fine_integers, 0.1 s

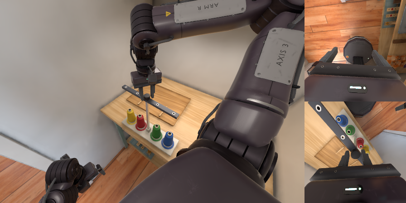R 395 -289 1133, 0 1 -100, 38 92 0, 37. L 365 84 862, 0 0 -100, 0 -100 0, 110. Base. Head -43 45. Camera 113 -57 1466, 51 -48 -71, -68 -73 0
39454,-28903,113314,-6137,-30768,-77,3712,36471,8428,86196,-31395,-1,30,11000,0,0,0,-7515,7865

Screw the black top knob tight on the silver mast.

39472,-28901,113325,-4638,-31023,-84,3712,36468,8437,86192,-31394,-2,21,11000,11,24,-2,-7495,7853
